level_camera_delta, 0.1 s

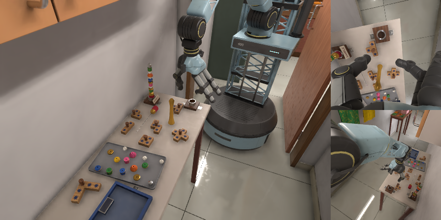R 107 525 787, 5 100 2, 79 -2 -61, 66, tips 0 -54 176, 30 125 157, 0 35 164, -30 125 157. Base. Camera 1357, -1 63 77, 100 1 0

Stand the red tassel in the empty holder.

R460496496500501500483t500510493i500500500m500491497r500500500 B500500500
